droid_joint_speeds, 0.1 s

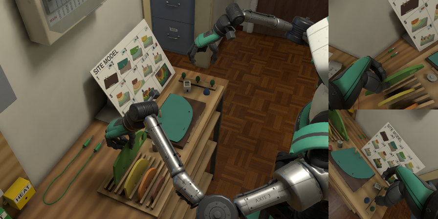R joints 74 61 -48 113 71 -81 25, 523 -213 215, -1 0 -100, 94 35 -1, 60, tips 15 9 124, 24 84 126, 6 85 125, -10 40 66, -22 39 60. L joints 79 48 -57 90 55 -80 36, 626 247 165, -3 2 -100, -100 -2 3, 2, tips 15 -23 126, 20 -39 110, 5 -41 108, -11 -41 108, -19 -39 94. Torso joints 231. Base. Camera 190 780 973, 33 -63 -70, -90 -43 -4

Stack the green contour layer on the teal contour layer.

[-0.01, 0.00, 0.00, -0.02, 0.00, 0.01, -0.01, 0.37, 0.000, 0.000, 0.000, 0.000, 0.000, 0.000, 0.000, 0.000, 0.000, 0.000, 0.000, 0.000, 0.000, 0.000, 0.000, -0.11, 0.19, 0.00, 0.82, -0.56, 0.08, 0.66, 1.00, 0.000, 0.000, 0.000, 0.009, 0.001, -0.008, -0.001, 0.012, -0.005, 0.000, 0.000, 0.000, 0.000, 0.000, 0.000, 0.001, 0.000, 0.000, 0.00]
